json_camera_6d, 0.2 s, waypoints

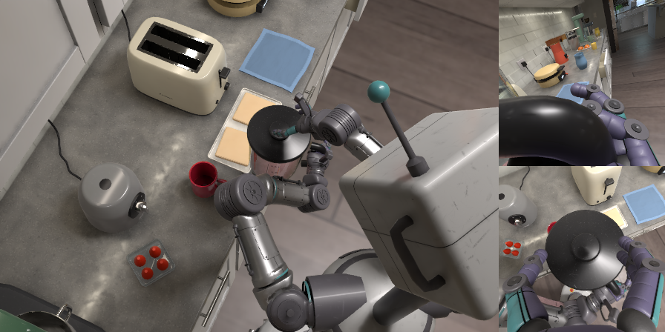R 84 -97 1249, -50 -11 86, 68 -66 31, 65, tips 0 -39 96, 8 38 97, -8 38 97. L 176 -79 1415, 18 -90 40, 89 32 32, 0, tips 0 -4 90, 8 23 32, -8 25 30. Camera 1519, 3 -40 -92
{"right": {"position": [0.084, -0.097, 1.249], "rotation": [-0.531, -0.742, -0.410, 0.682, -0.661, 0.314], "gripper": 0.065, "thumb": [0.000, -0.039, 0.096], "index": [0.008, 0.038, 0.097], "middle": [-0.008, 0.038, 0.097]}, "left": {"position": [0.176, -0.079, 1.415], "rotation": [0.417, -0.302, -0.857, 0.891, 0.319, 0.322], "gripper": 0.000, "thumb": [0.000, -0.004, 0.090], "index": [0.008, 0.023, 0.032], "middle": [-0.008, 0.025, 0.030]}}

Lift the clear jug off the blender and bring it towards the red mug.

{"right": {"position": [0.082, -0.095, 1.260], "rotation": [-0.530, -0.747, -0.401, 0.681, -0.657, 0.324], "gripper": 0.048, "thumb": [0.000, -0.026, 0.096], "index": [0.008, 0.028, 0.098], "middle": [-0.008, 0.028, 0.098]}, "left": {"position": [0.176, -0.078, 1.413], "rotation": [0.451, -0.307, -0.838, 0.875, 0.336, 0.348], "gripper": 0.000, "thumb": [0.000, -0.006, 0.089], "index": [0.008, -0.008, 0.013], "middle": [-0.008, -0.009, 0.013]}}
